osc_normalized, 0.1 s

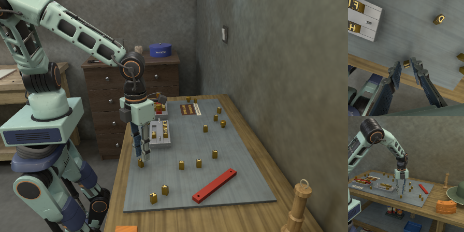R 388 -247 61, 0 0 -100, 60 -80 0, 28. Base. Camera 460 -929 517, 5 90 -44, 100 -7 -3

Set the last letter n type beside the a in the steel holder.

[0.001, 0.001, -0.025, 0.001, 0.001, -0.004, 0.59, 0.000, 0.000, 0.000]
